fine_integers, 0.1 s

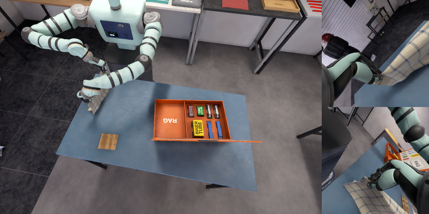R 348 -49 132, 0 3 -100, 4 100 3, 0, tips 13 27 105, 21 37 104, 6 41 107. L 581 -63 131, 0 -2 -100, 4 100 -2, 0, tips 11 -29 105, 17 -39 105, 4 -38 105. Base. Camera 967 409 879, -49 -6 -87, -16 99 2
34811,-4869,13241,707,31372,458,0,1311,2724,10539,2066,3734,10391,573,4071,10678,58112,-6255,13111,651,31353,-343,0,1143,-2881,10456,1717,-3944,10458,377,-3843,10510,0,0,0

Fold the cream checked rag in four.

34826,-3325,11907,684,31429,412,0,1411,4803,9831,1590,2848,9998,438,3270,10205,58164,-4719,11850,649,31359,-401,33,1396,-4570,9843,1647,-2938,9973,382,-3352,10205,7,-18,-2
